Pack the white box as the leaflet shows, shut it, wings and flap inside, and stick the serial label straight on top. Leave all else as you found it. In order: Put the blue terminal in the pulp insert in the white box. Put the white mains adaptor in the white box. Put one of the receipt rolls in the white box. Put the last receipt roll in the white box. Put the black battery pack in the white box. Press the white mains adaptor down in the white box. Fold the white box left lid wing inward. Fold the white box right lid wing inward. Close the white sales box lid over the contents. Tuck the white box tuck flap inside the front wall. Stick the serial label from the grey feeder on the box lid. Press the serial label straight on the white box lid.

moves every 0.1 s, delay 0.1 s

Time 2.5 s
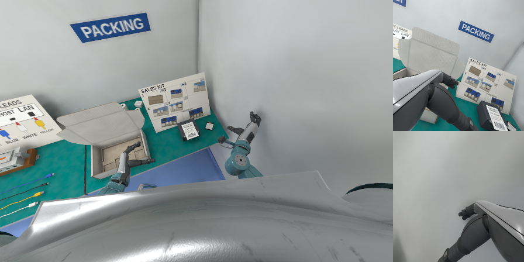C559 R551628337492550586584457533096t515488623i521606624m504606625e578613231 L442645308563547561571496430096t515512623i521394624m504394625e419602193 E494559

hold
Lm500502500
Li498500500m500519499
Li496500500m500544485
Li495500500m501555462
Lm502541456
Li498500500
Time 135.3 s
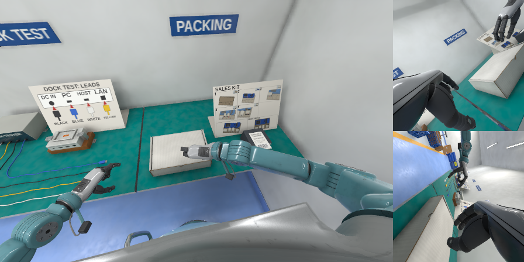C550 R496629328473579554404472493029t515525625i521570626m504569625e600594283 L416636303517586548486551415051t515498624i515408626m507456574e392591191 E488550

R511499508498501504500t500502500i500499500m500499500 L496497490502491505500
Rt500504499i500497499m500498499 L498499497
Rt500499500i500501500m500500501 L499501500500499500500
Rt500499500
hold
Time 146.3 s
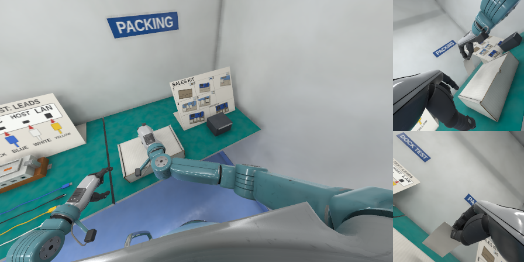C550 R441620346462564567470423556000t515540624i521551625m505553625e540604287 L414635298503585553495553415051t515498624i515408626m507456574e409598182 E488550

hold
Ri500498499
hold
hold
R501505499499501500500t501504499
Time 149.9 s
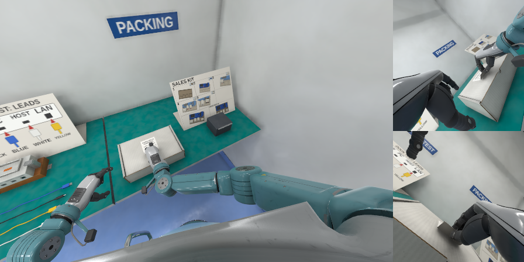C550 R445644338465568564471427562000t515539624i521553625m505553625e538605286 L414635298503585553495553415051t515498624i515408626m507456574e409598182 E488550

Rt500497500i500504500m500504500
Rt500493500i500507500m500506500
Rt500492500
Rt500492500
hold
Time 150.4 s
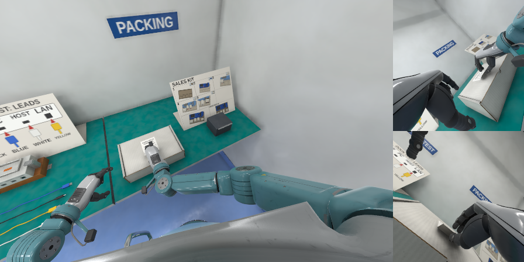C550 R445644338465568564471427562013t515532624i521560625m505560625e538605286 L414635298503585553495553415051t515498624i515408626m507456574e409598182 E488550

hold
hold
hold
R500499500t500501500
R500498499
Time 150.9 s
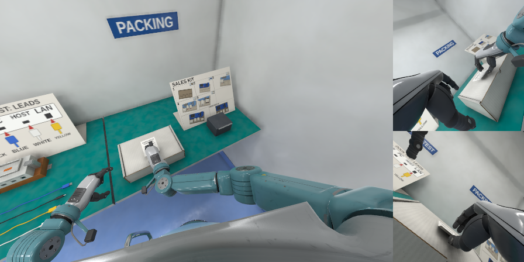C550 R445644338465568564471427562017t515528624i521561625m504561625e538605286 L414635298503585553495553415051t515498624i515408626m507456574e409598182 E488550

R502498496t500502500
R504499493
R505500490t500501500
R506500489
R508500486t500501500
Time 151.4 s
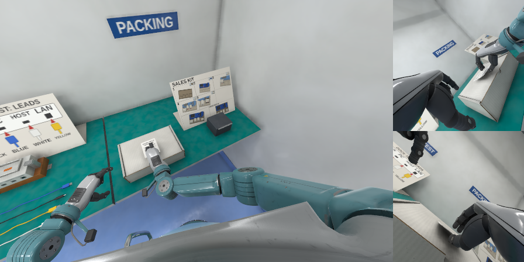C550 R446643334465568564471427562015t515531624i521561625m504561625e540606285 L414635298503585553495553415051t515498624i515408626m507456574e409598182 E488550

R508501486t500501500e510504499
R505501491
hold
hold
hold
hold
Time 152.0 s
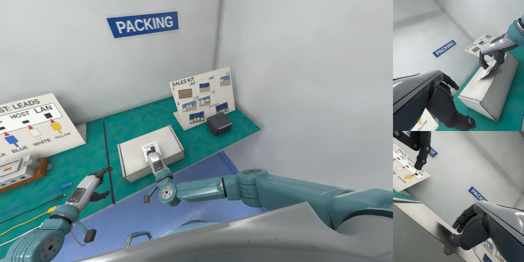C550 R449643330465568564471427562014t515532624i521561625m504561625e543607284 L414634298503585553495553415051t515498624i515408626m507456574e409598181 E488550

R499499502t500499500i500495500m500495500
R498499504
R497499505i500494500m500495500
R497498504i500494500m500495500
R499498503i500494500m500495500
R500498502t500501500i500498499m500500499
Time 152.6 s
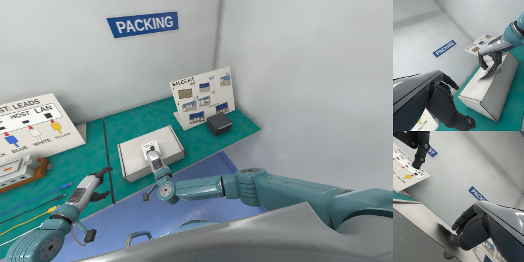C550 R448642331465568564471427562009t515531624i521555626m505555625e542606285 L414634298503585553495553415051t515498624i515408626m507456574e409598181 E488550

Rt500506499i500497498m500500499
Rt501510497i500496497m500499498
Rt501512496i500495497
Rm500498499
Rt500505499i499496499m500498500
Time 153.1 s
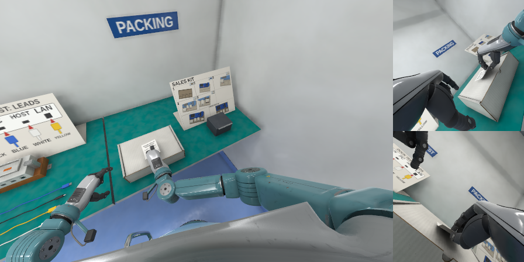C550 R448642332465568564471427562000t516538622i521549624m505552624e542606285 L414634298503585553495553415051t515498624i515408626m507456574e409598181 E488550

Rt500502500i499497499
Rt500501500
Ri500497499
Ri500498500
Rt500501500
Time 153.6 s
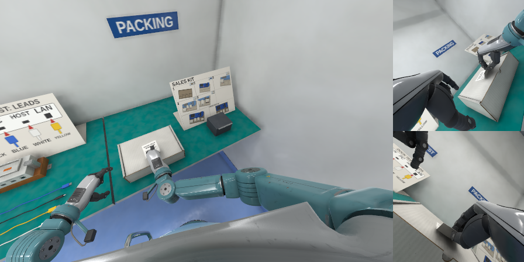C550 R448642332465568564471427562000t515537623i521549624m504551624e542606285 L414634298503585553495553415051t515498624i515408626m507456574e409598181 E488550

hold
hold
R502497497
R503494494
R503490494
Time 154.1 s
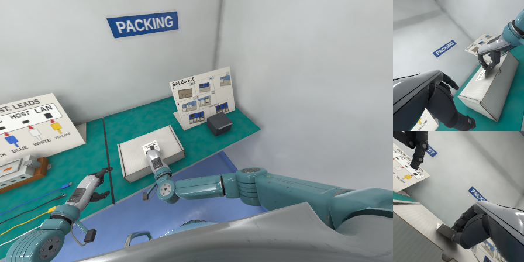C550 R448641331465568564471427562000t515537623i521549624m504551624e543606285 L414634298503585553495553415051t515498624i515408626m507456574e409598181 E488550

R502487495i500499500
R501483499
R498480504
R495477509i500498499
R493477512e496491512
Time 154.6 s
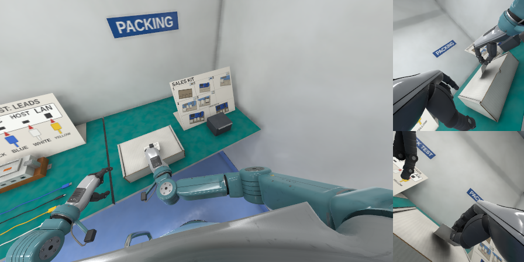C550 R449634330465568564471427562000t515537623i521549625m504551624e545606286 L414634298503585553495553415051t515498624i515408626m507456574e409598181 E488550

R491478515
R490481517501499500500
R490485519503498500500
R490488520505497500500
R493494513
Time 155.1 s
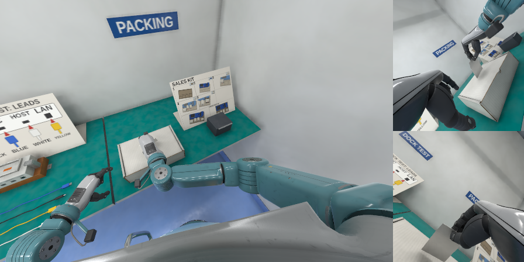C550 R444623339464567565470426560000t515537623i521549624m504551624e542601292 L414634298503585553495553415051t515498624i515408626m507456574e409598182 E488550

hold
R500500500501500501500
hold
R501500500500500500500
hold
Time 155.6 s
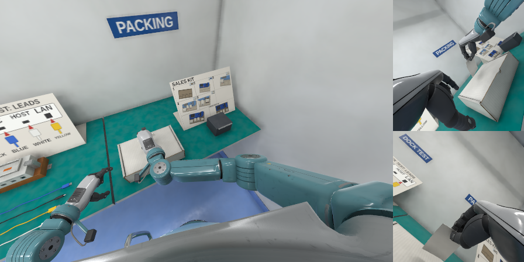C550 R442621342462564567470423557000t515537623i521549624m504551624e541600293 L414634298503585553495553415051t515498624i515408626m507456574e409598182 E488550

R500500500
hold
hold
hold
R499504502499501502500
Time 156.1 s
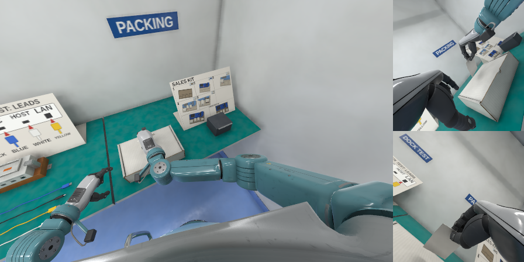C550 R443621342462565566470424557000t515537623i521549624m504551624e541600293 L414634298503585553495553415051t515498624i515408626m507456574e409598181 E488550

R498508504498501504500
R497510504498501505500
R498510505498501505500
R498510505497502505500
R498510504497502505500
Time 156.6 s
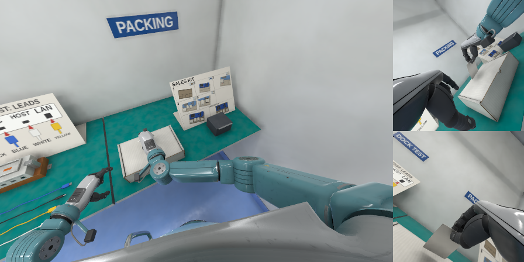C550 R441625344459564565476424560000t515537623i521549624m504551624e539601292 L414634298503585553495553415051t515498624i515408626m507456574e409598181 E488550

R500511498
R504511493500500501500
R506513489
R506514489
R505516490e502503496
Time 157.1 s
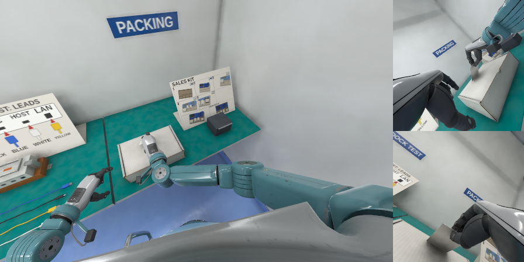C550 R442631342457563564480424562000t515537623i521549624m504551624e539603289 L414634298503585553495553415051t515498624i515408626m507456574e409598182 E488550

R504515492
R503509496
hold
hold
hold
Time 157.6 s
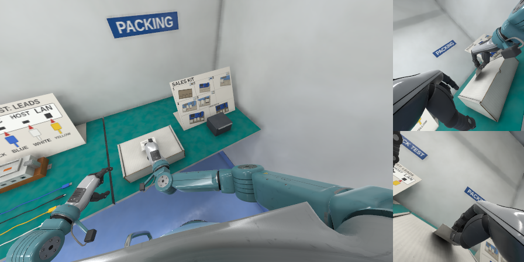C550 R444637339457563564480424562000t515537623i521549624m504551624e539604287 L414634298503585553495553415051t515498624i515408626m507456574e409598182 E488550

hold
R501504499t501501500
R501508499
R500509499499500500500
R500508499498500499500
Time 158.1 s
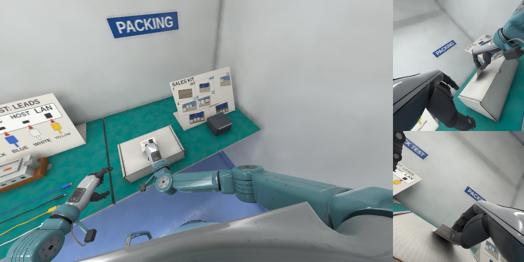C550 R444638338457563564480424562000t515536623i521549624m504551624e539605286 L414634298503585553495553415051t515498624i515408626m507456574e409598182 E488550

R500507499497500499500
R500506500497500499500
hold
R500501500
Rt500502500
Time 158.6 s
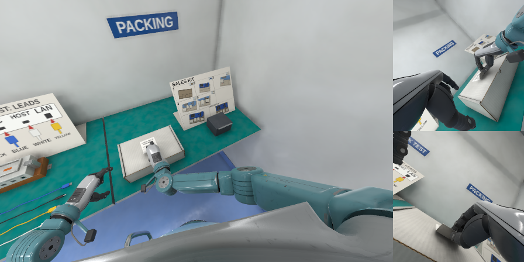C550 R444642338458567562479427565000t516536623i521549624m505551624e539605285 L414634298503585553495553415051t515498624i515408626m507456574e409598182 E488550

hold
Rt500501500
Ri500499500
Rt500499500i500501500m500501500
Rt500498500i500502500m500502500
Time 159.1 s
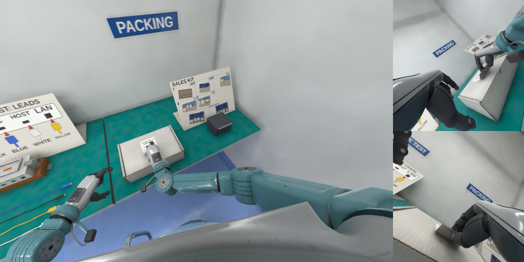C550 R444642338458567562479427565000t515536624i521549624m505551624e539605285 L414634298503585553495553415051t515498624i515408626m507456574e409598182 E488550

Rt500497500i500503500m500503500
Rt500497500i500503500m500503500
Rt500496500i500504500m500504500
hold
Rt500497499
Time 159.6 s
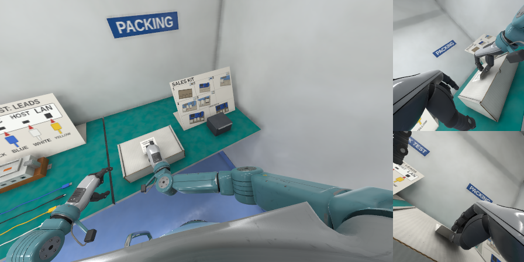C550 R444642338458567562479427565006t515533624i521552624m504555624e539605285 L414634298503585553495553415051t515498624i515408626m507456574e409598182 E488550

hold
hold
Rt501499500
hold
Rt501500501
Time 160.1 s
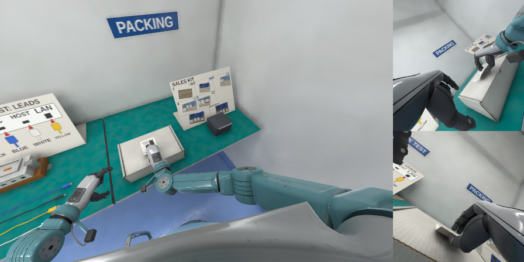C550 R444642338458567562479427565010t515530623i521554624m504557624e539605285 L414634298503585553495553415051t515498624i515408626m507456574e409598182 E488550

hold
hold
Rt501501500
hold
R501500497t501501500
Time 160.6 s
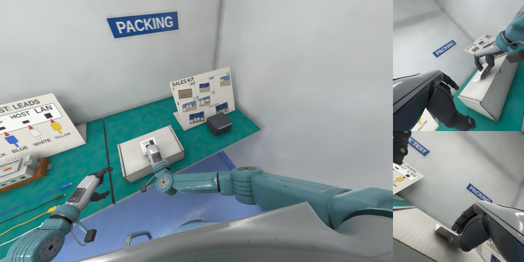C550 R444642338458567562479427565010t515530624i521554624m504557624e539605285 L414634298503585553495553415051t515498624i515408626m507456574e409598181 E488550

R503501494t501501500
R504501491t501501500
R506501488
R507500488
R506499489
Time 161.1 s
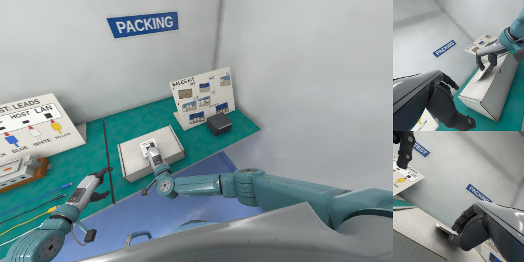C550 R447642334458567562479427565009t516531624i521554624m504557624e542607284 L414634298503585553495553415051t515498624i515408626m507456574e409598182 E488550

R504499493
hold
hold
hold
Rt500501500
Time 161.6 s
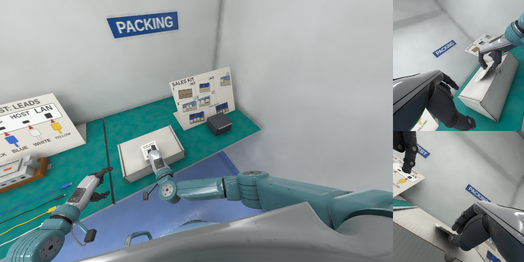C550 R448642331458567562479427565009t516531624i521554624m504557624e544608283 L414634298503585553495553415051t515498624i515408626m507456574e409598182 E488550

hold
Rt499500500
hold
hold
hold
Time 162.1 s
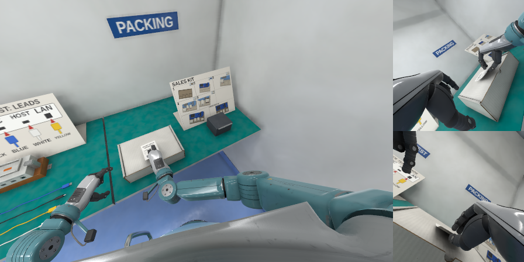C550 R448642331458567562479427565009t515531624i521554624m504557624e543608283 L414634298503585553495553415051t515498624i515408626m507456574e409598182 E488550

hold
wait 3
R499500501t500498500i500502501m500501501
R499499502t500499501i500498501m500497501
R499498502
R500498501i500495500m500496500
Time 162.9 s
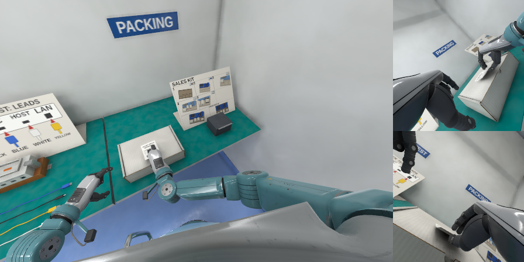C550 R448642332458567562479427565010t515530624i521554626m504556625e543607283 L414634298503585553495553415051t515498624i515408626m507456574e409598182 E488550

Rt500502500i500498500
Rt500506499i500498499m500500499
Rt501510498i500496498m500499499
Rt501513496i499494497m500498499
Rm500498499
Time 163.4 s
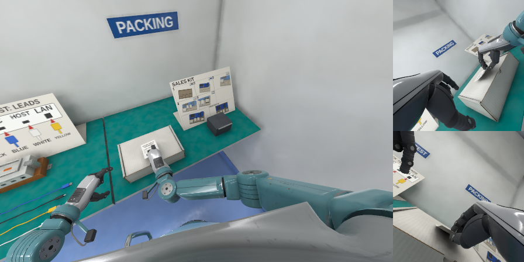C550 R448641332458567562479427565000t516537623i521549624m504553624e543607283 L414634298503585553495553415051t515498624i515408626m507456574e409598182 E488550

Rt501508497i499493497m500496499
hold
hold
Ri500494498
Rt501508498
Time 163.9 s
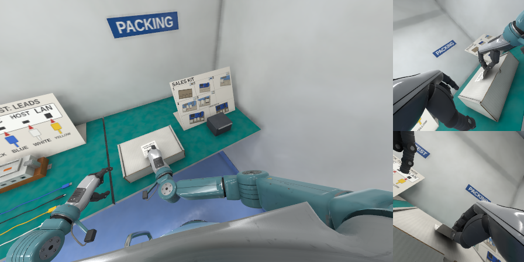C550 R448641332458567562479427565000t515538623i520548624m504551624e543607283 L414634298503585553495553415051t515498624i515408626m507456574e409598182 E488550

hold
Rt501509498i500494498
R500499500
R501497498t500506498i500495498
R501494497t500505498i499496498
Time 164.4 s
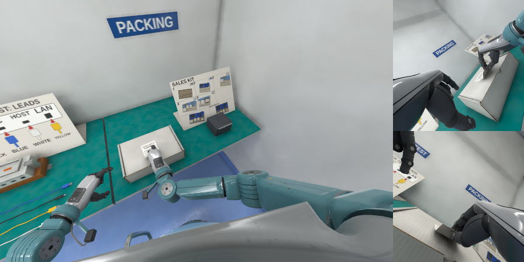C550 R448641332458567562479427565000t515538624i521548625m504552625e544607283 L414634298503585553495553415051t515498624i515408626m507456574e409598181 E488550

R502491496t500504499i499497499m500498499e504499504
R502487496t500504499
R500483501t500503499m500499500
R497480505
R495479509i500497499
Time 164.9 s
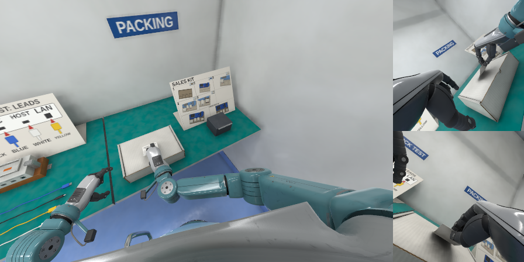C550 R448634331458567562479427565000t515537624i520548625m504551625e545607285 L414634298503585553495553415051t515498624i515408626m507456574e409598182 E488550

R493479512i500498499
R491481516
R490483518501500500500
R490488520502500501500t500503499e489489511
R490492519503500502500e488487512
